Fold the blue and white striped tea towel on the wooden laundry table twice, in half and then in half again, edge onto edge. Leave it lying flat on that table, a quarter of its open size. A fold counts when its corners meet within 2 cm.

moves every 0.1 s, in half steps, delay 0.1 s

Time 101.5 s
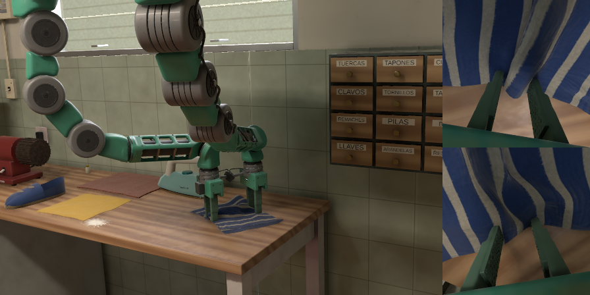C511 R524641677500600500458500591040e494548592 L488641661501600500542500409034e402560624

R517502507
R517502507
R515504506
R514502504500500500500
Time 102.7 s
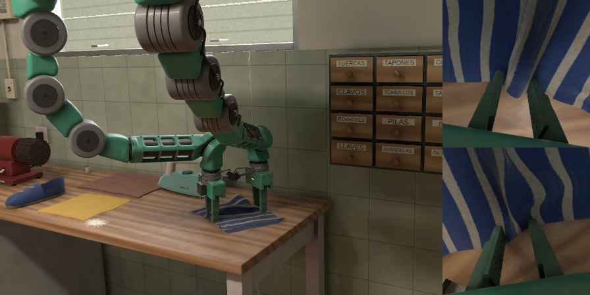C511 R528641679500600500458500591030e497543597 L489640661496599511542511410034e403560623

R498506500 L500504484
L503504482
R500504498502500500497 L502504484
hold
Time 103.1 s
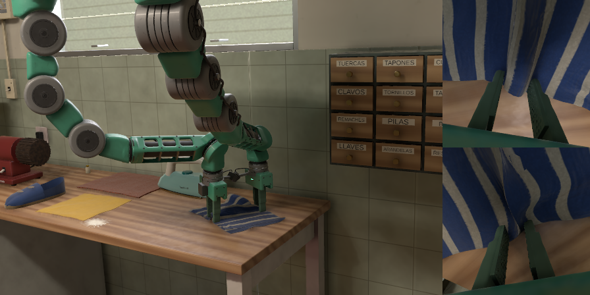C511 R528642679501600500458500591021e497543597 L490640659496599511542512410034e404560623

hold
L497506495
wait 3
R498502500500500500490 L497504493500502502510
R498502500500500500490 L500504490
R498502502500500500490 L500502488498500500500
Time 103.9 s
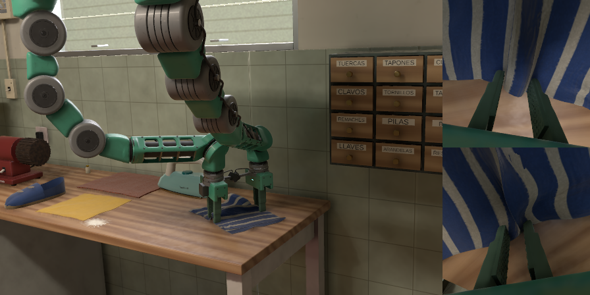C511 R528642679500600500458500591021e497543597 L490640658496599511541512410034e404560623

R498504502 L500502488496500499500
L500502490
R498504502500500500491 L502502490
R498502500500500500494
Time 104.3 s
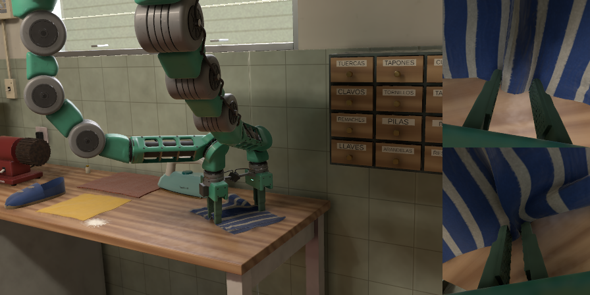C511 R528642680500600500458500591012e497542598 L491640657497599510542510410043e404560622

R498502500500500500494
R498502500500500500494
hold
hold
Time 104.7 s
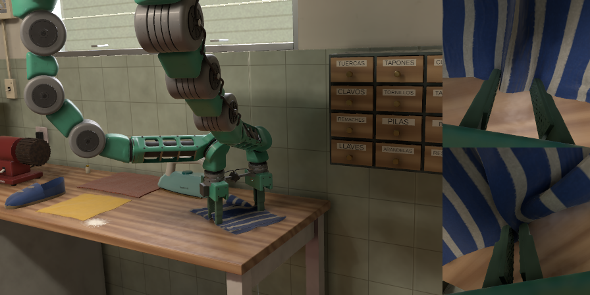C511 R528642680500600500458500591003e497542598 L491640656497600509542510410043e404560622

hold
hold
L499500496490500497500
L499494496479500491500
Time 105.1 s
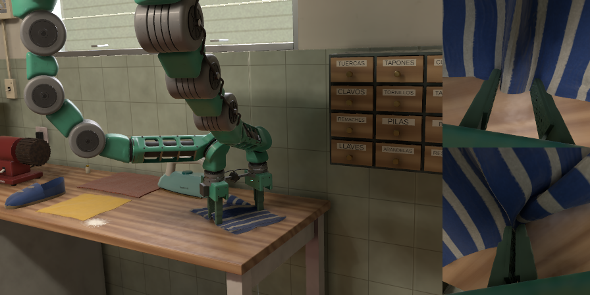C511 R528642680500600500458500591003e497542598 L491640656497600508542508409043e404560623

L501490496472500488500
L502486500474500488500
L502490498481500491500
hold
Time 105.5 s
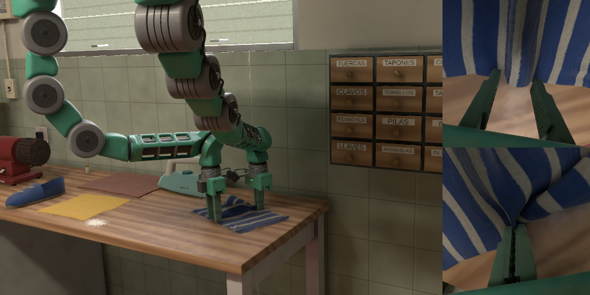C511 R528642680500600500458500591003e497542598 L491638655504600492542490410043e402560624

R500500500
hold
hold
L497502506498500500487
L497504510
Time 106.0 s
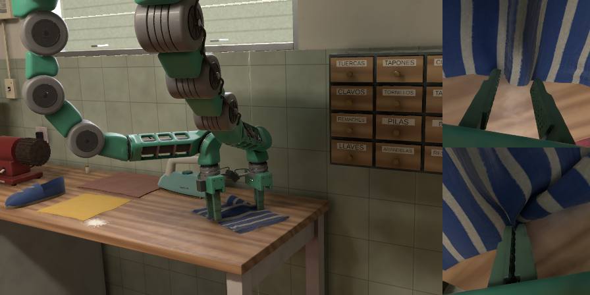C511 R528642680500600500458500591003e497542598 L491638655505599490542489410043e402560624

L496504512
L497504508
L497508504506500503500
L498512502513500506500
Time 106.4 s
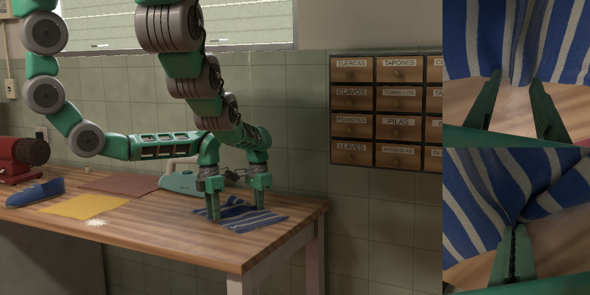C511 R528642680500600500458500591003e497542598 L490638657505599490542488410032e402560624

L500514502517500507500
L500512502515500506500
L500510502511500506500
L500508500
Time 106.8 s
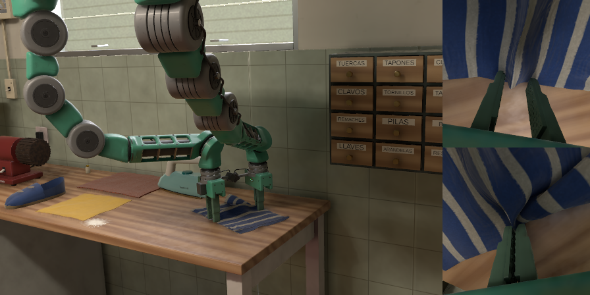C511 R528642680500600500458500591003e497542598 L490641657501600499542499409030e403560624

hold
hold
L498504498496500497534
L498504498494500497500
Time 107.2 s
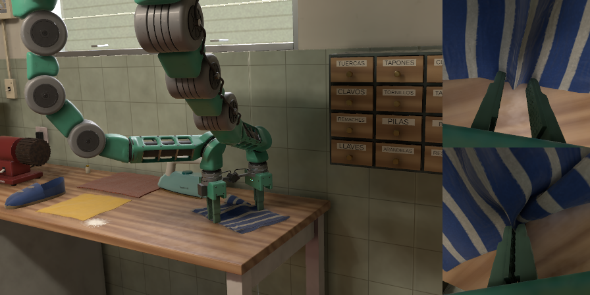C511 R528642680500600500458500591003e497542598 L490641657500600501542501409030e403560624

L498502498
L498500498
L498498498
L498498498
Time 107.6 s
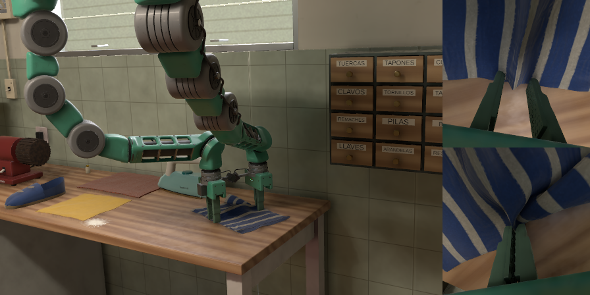C511 R528642680500600500458500591003e497542598 L490641657501600499542498409037e403560624

L498500500
hold
hold
hold
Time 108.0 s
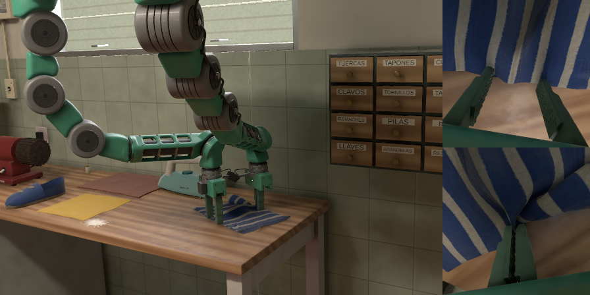C511 R528642680500600500458500591003e497542598 L491639657502600499542499409063e403560624

hold
L493506503498500500516
L491504507
L491504509
L491502509
hold
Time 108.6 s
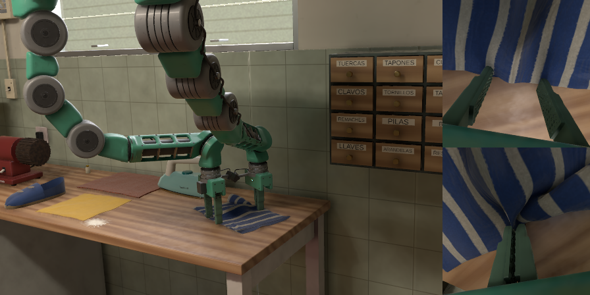C511 R528642680500600500458500591003e497542598 L490639658502600499542498409064e402560624

hold
hold
hold
hold
hold
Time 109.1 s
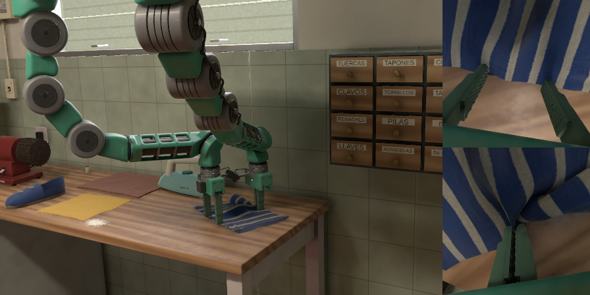C511 R528642680500600500458500591003e497542598 L490639659502600499542499409078e402560624

L496506501500500502522
L493506503502500502500
L493504503
L496502501
L496502501
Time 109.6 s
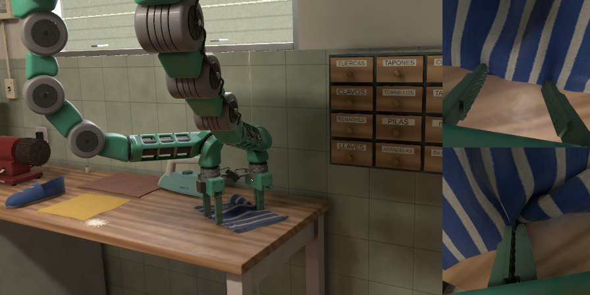C511 R528642680500600500458500591003e497542598 L489638660501600501542500409086e402560624

hold
hold
L494508501
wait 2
L494498499
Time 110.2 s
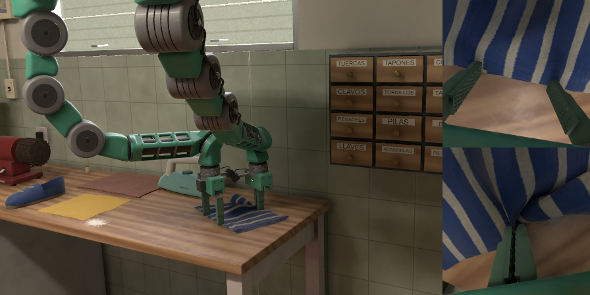C511 R528642680500600500458500591003e497542598 L489638660501600501542500409098e402560624

L494488499
L495484503
L500482510
hold
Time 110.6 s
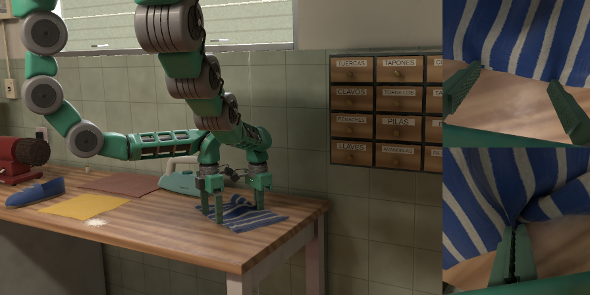C511 R528642680500600500458500591003e497542598 L489636660501600500542500409100e402560624

L501494504
hold
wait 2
L501500508500500500489
L502502516
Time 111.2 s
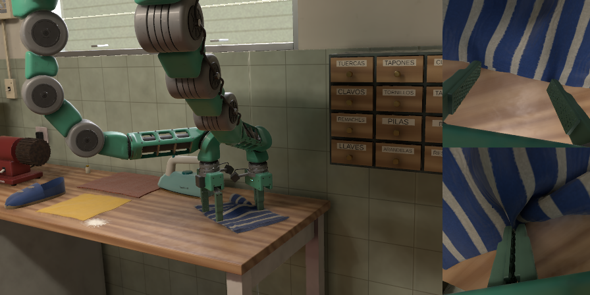C511 R528642680500600500458500591003e497542598 L489635661501600500542500409100e402560624

L501506518
L500510514
L499516506
L500518502
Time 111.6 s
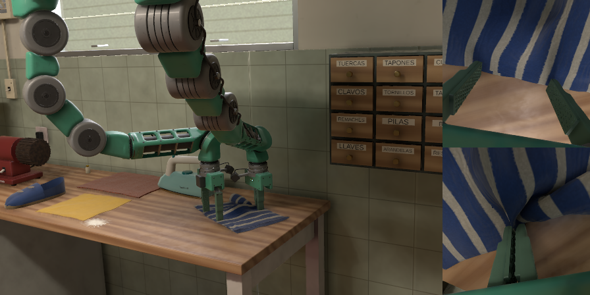C511 R528642680500600500458500591003e497542598 L489636664501600500542499409090e403559625

L500518500
L500514500
hold
hold
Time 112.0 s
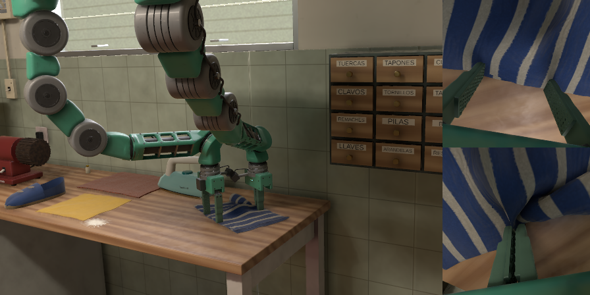C511 R528642680500600500458500591003e497542598 L489638664501600500542500409088e404560625

hold
L498510498500502500490
L498512498500502500490
L498514498500500502490
L496516497
L496518497
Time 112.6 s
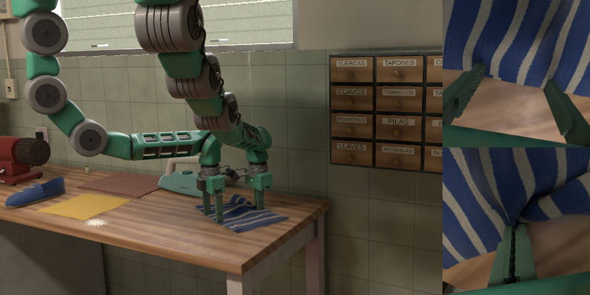C511 R528642680500600500458500591003e497542598 L489638664501600501542500409086e404559625

L494518497500500500490
L494516497500500500490
L493514495498500502490
L493512495498500502490
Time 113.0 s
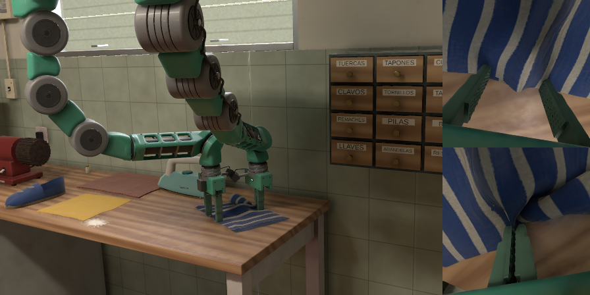C511 R528642680500600500458500591003e497542598 L490639665501600501542500409066e404560625

L495512495498500502490
hold
L497508495500500502497
hold
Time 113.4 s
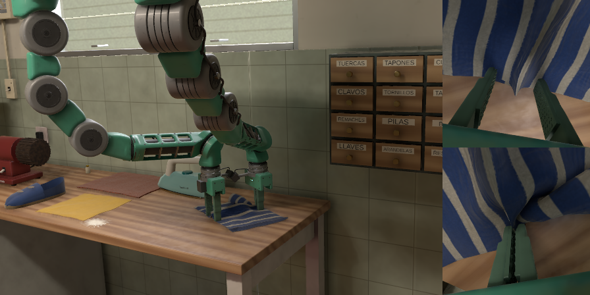C511 R528642680500600500458500591003e497542598 L489640665501600500542500409052e404560625

L499498496
L500492498
L502490498
hold
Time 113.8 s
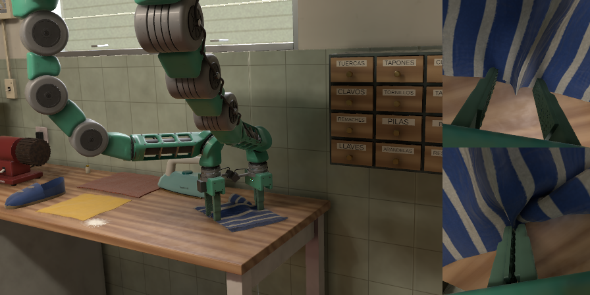C511 R528642680500600500458500591003e497542598 L489639664500600500542500409051e404560625

hold
hold
L500504500500500500478
L500506500
L500508500
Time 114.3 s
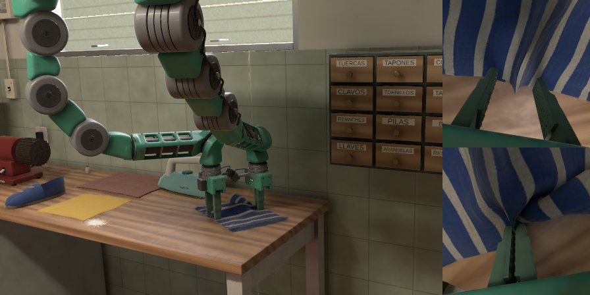C511 R528642680500600500458500591003e497542598 L490639664500600500542500409051e405559626

L500506500
hold
hold
hold
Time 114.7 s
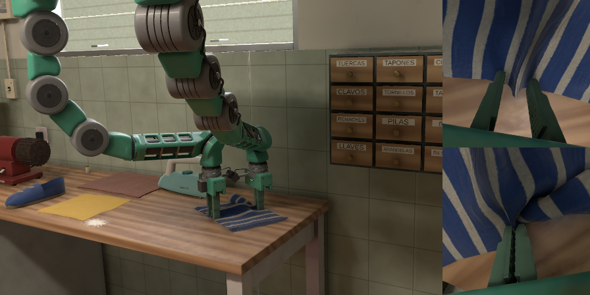C511 R528642680500600500458500591003e497542598 L490640664500600500542500409029e405559626

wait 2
L500504500500500500471
L500508500
L500510500
L500508500
L498508502
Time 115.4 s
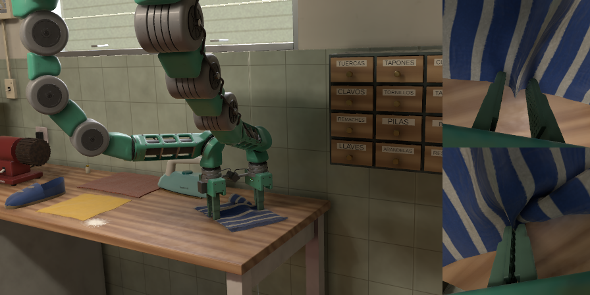C511 R528642680500600500458500591003e497542598 L490641664500600500542500409024e405560626

hold
hold
hold
hold
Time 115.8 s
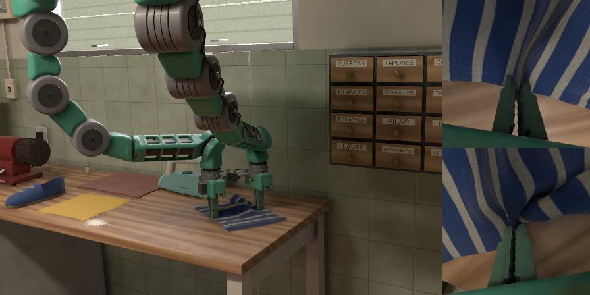C511 R528642680500600500458500591003e497542598 L490642664500600500542500409006e405560626

hold
R501484496 L498484498500502500500
R499464494500502500500 L495466495
R496440487 L491440491500502500500
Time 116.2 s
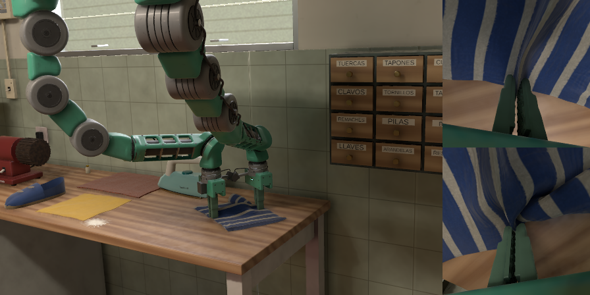C511 R528639679500600500458500591003e496544596 L489639664501600500541500409006e404560625

R493428481500504500500 L486428486500504500500
R490418472500508500500 L482418483500508500500
R489416466500512500500 L477418478500512502500
R484414459500514500500 L473416476500514502500
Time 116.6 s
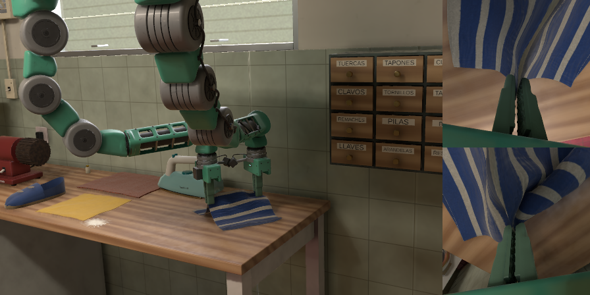C511 R526625675501600501463500593003e493551586 L486625661501600500537500407006e399559623

R483418455498514500500 L472420471500514502500
R478426446498518500500 L467428467500516500500
R473438437498520502500 L462440460500520500500
R467454424500524502500 L460456457500524502500
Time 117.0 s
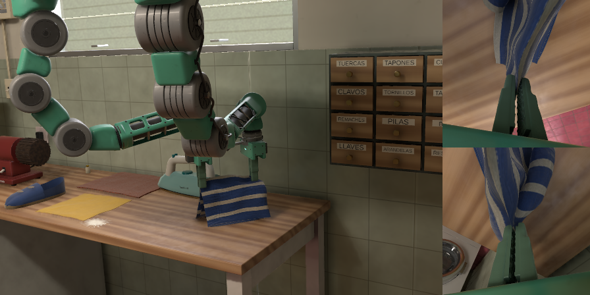C511 R522610665501600501473499596003e489556576 L480611655501600501527500404006e392558619

R464470418498526500500e485520455 L460470457500526502500e458486482
R463482413498528500500e469530422 L460480457500528502500
R461488413498530500500e470526421 L458484455500530500500
R461494413500528500500 L458490455498528500500
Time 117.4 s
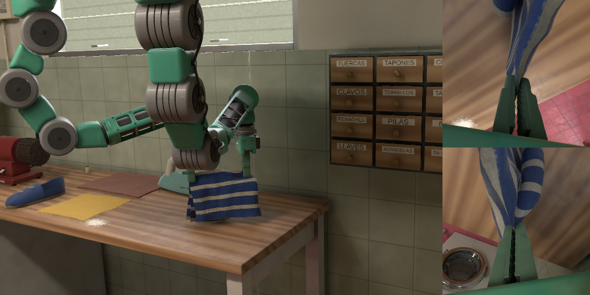C511 R515606650500600501490499600003e483562562 L472606647501600500509500400006e383556616

R465492422500526500500 L462490458500526500500
R471492435500522500500 L469492467500522502500
R478496448498516502500 L476494474500516502500
R488496472498510500500 L486496486500510500500
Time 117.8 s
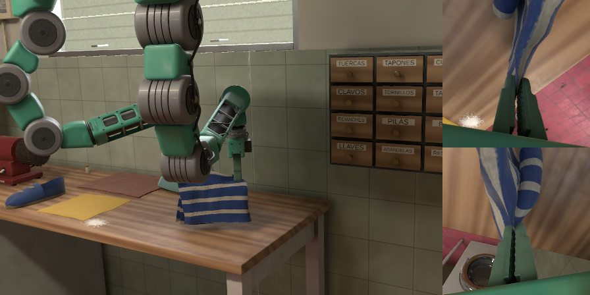C511 R509604636501600501505499600003e478564549 L466604640500600500495500400006e376555614

hold
R498500498
hold
hold
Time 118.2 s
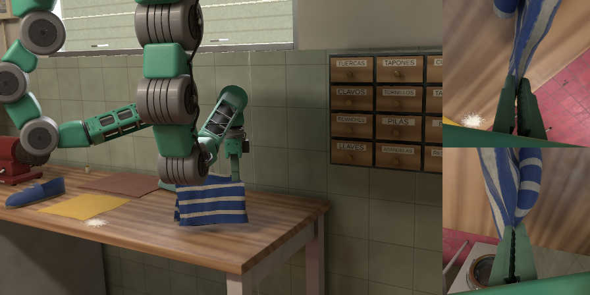C511 R508604635501600500507500600003e478564548 L465604639501600500493500400006e375555614

hold
hold
hold
hold
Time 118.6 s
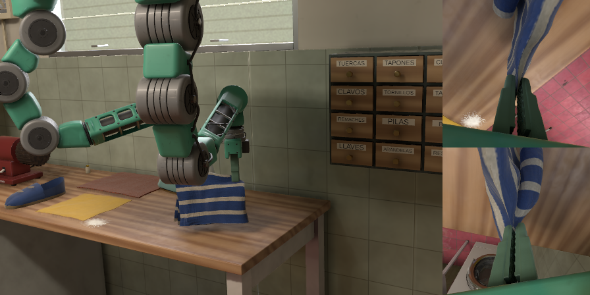C511 R508604635501600500507500600003e478564548 L465604639501600500493500400006e375555614

hold
hold
hold
hold
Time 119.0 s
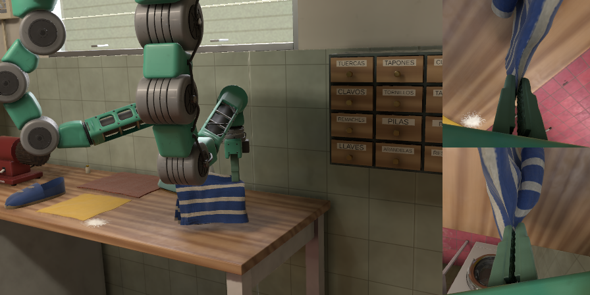C511 R508604635501600500507500600003e478564548 L465604639501600500493500400006e375555614

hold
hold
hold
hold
